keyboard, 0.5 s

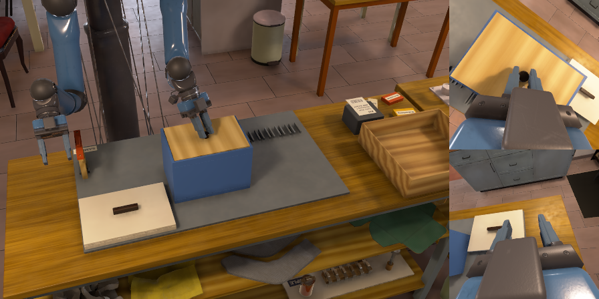R -478 960 1074, 28 54 -79, -94 0 -34, 58. L -42 980 1230, 38 84 -39, -73 2 -68, 23. Base. Camera 1200, 1 65 76, 100 -2 0

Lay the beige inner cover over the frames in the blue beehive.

L> f13 w2 k2 x23
